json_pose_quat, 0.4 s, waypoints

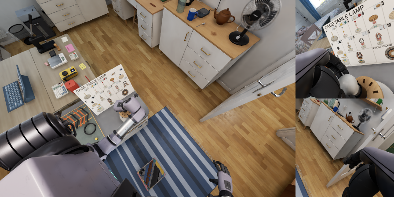R 387 -375 157, 21 12 -97, 91 34 23, 96, tips 15 -12 123, 26 106 124, 5 106 125, -16 106 122, -40 102 103. L 260 351 227, 0 0 -100, 43 -90 0, 41, tips 14 -17 125, 23 -73 126, 5 -73 125, -11 -40 66, -27 -37 59. Base. Head 44 67. Camera 202 40 1008, 28 27 -92, 69 -72 0
{"right": {"position": [0.387, -0.375, 0.157], "rotation": [0.051, 0.564, 0.817, 0.108], "gripper": 0.096, "thumb": [0.015, -0.012, 0.123], "index": [0.026, 0.106, 0.124], "middle": [0.005, 0.106, 0.125], "ring": [-0.016, 0.106, 0.122], "little": [-0.040, 0.102, 0.103]}, "left": {"position": [0.260, 0.351, 0.227], "rotation": [0.002, -0.976, -0.220, 0.000], "gripper": 0.041, "thumb": [0.014, -0.017, 0.125], "index": [0.023, -0.073, 0.126], "middle": [0.005, -0.073, 0.125], "ring": [-0.011, -0.040, 0.066], "little": [-0.027, -0.037, 0.059]}, "base": [0.000, 0.000, 0.000], "head": [0.768, 1.172]}

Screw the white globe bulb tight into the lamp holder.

{"right": {"index": [0.026, 0.105, 0.124]}, "left": {"position": [0.260, 0.351, 0.226], "rotation": [0.000, -0.998, -0.068, 0.003], "gripper": 0.023, "thumb": [0.015, -0.035, 0.120], "index": [0.022, -0.065, 0.123], "middle": [0.005, -0.067, 0.123], "ring": [-0.011, -0.040, 0.061], "little": [-0.027, -0.037, 0.056]}}
